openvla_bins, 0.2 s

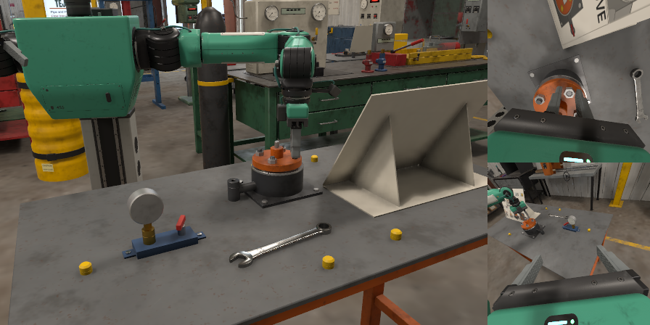R -540 -215 882, 76 62 -20, -50 35 -79, 110. L 126 -30 989, 2 94 34, -5 34 -94, 27. Base. Camera 426, -2 -94 -35

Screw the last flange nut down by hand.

128 128 128 128 128 128 255 128 129 128 127 49 99 63 128 128 128
